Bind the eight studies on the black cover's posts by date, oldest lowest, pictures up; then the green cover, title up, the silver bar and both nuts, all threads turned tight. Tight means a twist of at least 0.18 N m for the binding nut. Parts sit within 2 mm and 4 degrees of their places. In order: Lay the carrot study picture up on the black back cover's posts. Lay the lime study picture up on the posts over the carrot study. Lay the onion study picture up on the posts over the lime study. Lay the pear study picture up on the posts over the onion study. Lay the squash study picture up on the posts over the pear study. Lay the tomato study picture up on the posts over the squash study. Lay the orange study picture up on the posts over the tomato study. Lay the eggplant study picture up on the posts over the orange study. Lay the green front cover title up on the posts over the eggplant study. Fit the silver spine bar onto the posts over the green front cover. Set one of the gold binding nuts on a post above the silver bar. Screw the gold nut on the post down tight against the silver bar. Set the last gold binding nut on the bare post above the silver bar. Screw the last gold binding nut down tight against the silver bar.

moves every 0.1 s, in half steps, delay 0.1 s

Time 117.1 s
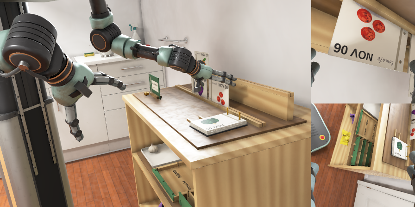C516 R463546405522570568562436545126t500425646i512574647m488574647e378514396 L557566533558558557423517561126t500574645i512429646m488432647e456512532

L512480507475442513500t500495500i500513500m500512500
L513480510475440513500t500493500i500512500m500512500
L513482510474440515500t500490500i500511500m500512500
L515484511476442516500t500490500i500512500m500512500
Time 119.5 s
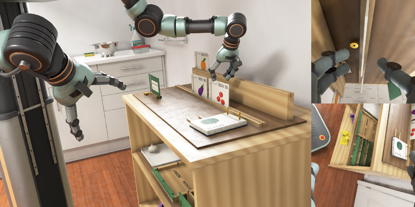C516 R463546405522570568563436545126t500425646i512574647m488574647e378514396 L561566540484586548405500468040t500529646i512472647m488472646e494501528

L492532518
L493528517
L494518508
hold
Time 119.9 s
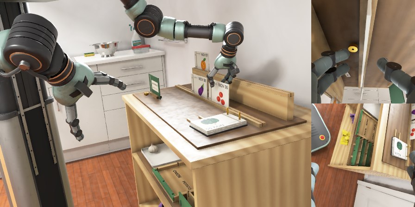C516 R463546405522570568563436545126t500425646i512574647m488574647e378514396 L560571543484586548405500468040t500529646i512472647m488472646e493501528

hold
L497496501t500497500i500503500m500502500
Lt500495500i500505500m500505500
Lt500495500i500505500
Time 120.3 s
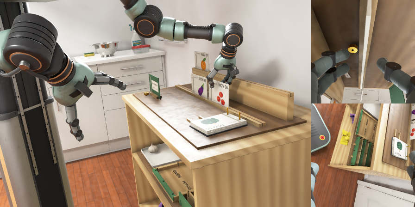C516 R463546405522570568563436545126t500425646i512574647m488574647e378514396 L560571543484586548405500468036t500527646i512474647m488474646e493501528

Lt500495500i500505500m500505500
Lt500495500i500505500m500505500
Lt500495500i500505500m500505500
Lt500495500i500505500m500505500
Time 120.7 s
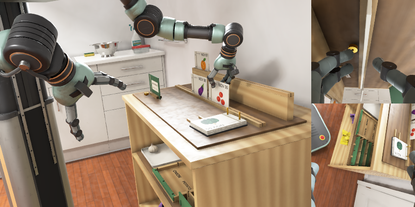C516 R463546405522570568563436545126t500425646i512574647m488574647e378514396 L560571543484586548405500468024t500521646i512480647m488480646e493501528

Lt500495500i500505500m500505500
Lt500495500i500505500m500505500
Lt500495500i500505500m500505500
Lt500495500i500505500m500505500
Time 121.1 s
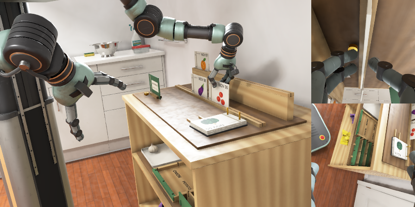C516 R463546405522570568563436545126t500425646i512574647m488574647e378514396 L560571543484586548405500468011t500514646i512486647m488486647e493501528

Lt500495500i500505500m500505500
Lt500495500i500505500m500505500
Lt500495500i500505500m500505500
Lt500495500i500505500m500505500
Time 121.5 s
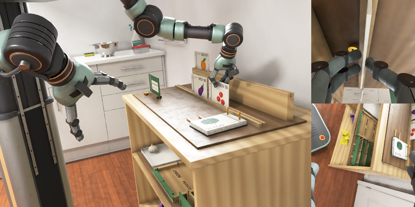C516 R463546405522570568563436545126t500425646i512574647m488574647e378514396 L560571543484586548405500468002t500510646i512491647m488491647e493501528

L498498499t500500499i500505500m500505500
Lt500497498i500502499m500502499
Lt500493497i500504498m500504498
Lt500491497
Li500504498m500504498
Lm500505498
